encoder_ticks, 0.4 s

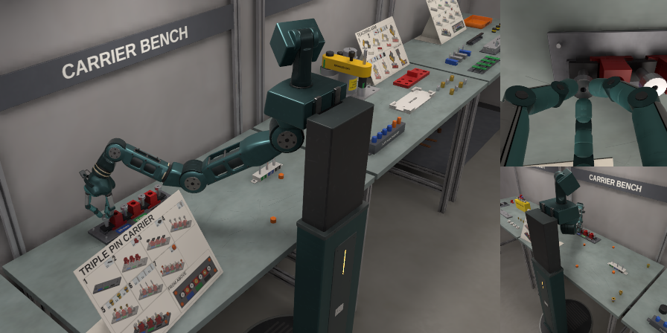R joints -42 55 65 14 -82 162, 515 426 86, 0 0 -100, -46 -89 0, 14, tips 0 -16 152, 13 8 153, -13 7 153. Torso joints 630. Base. Camera -882 1165 1174, 59 -62 -52, -73 -69 -1
1571,2675,2783,2202,1114,3889,14,0,-16,152,13,8,153,-13,7,153,630,0,0,2048

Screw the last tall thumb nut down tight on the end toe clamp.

1612,2765,2584,2454,1014,3428,14,0,-15,152,14,9,153,-13,8,152,630,0,0,2048
